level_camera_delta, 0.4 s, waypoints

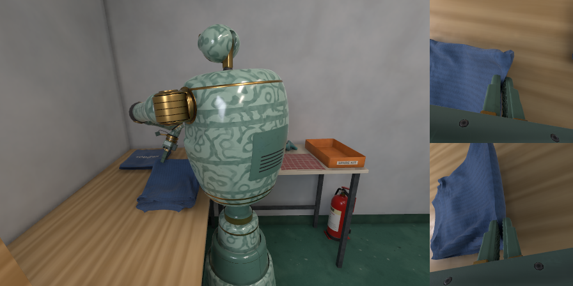R -123 444 1067, -68 71 -18, 4 28 96, 7. L -316 443 1079, -42 88 -25, 3 29 96, 5. Base. Camera 1357, -1 31 95, 100 4 0

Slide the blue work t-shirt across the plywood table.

R470346509519499499497 L471346510519500499495 B500500500
